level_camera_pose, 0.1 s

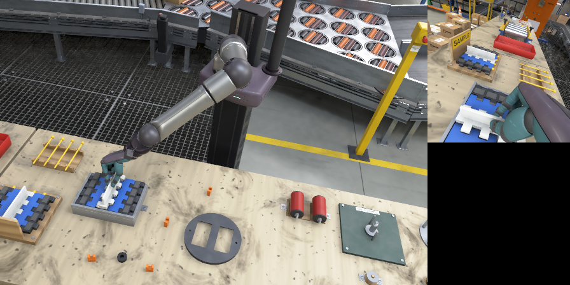R -246 1062 880, -10 93 -36, -96 0 27, 0, tips 15 35 125, 17 52 126, 7 44 67, -10 41 60, -22 41 55. Base. Camera 1163, 8 68 73, 99 -11 0
R438766470490593464404500527000t500500500i500500500m500500500r500500500l500500500 B500500500

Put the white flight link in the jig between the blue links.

R438766470490593464404500528000t501506499i501494498
